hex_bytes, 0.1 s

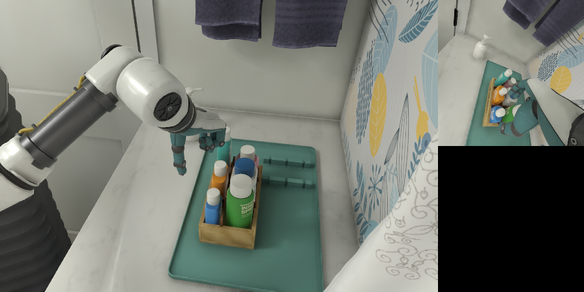R -43 448 532, 1 100 1, 53 -1 85, 64, tips 15 8 124, 24 86 126, 6 87 126, -10 40 66, -22 39 59. Base. Camera 674, 0 62 78, 100 -1 0

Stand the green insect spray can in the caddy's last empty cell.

done
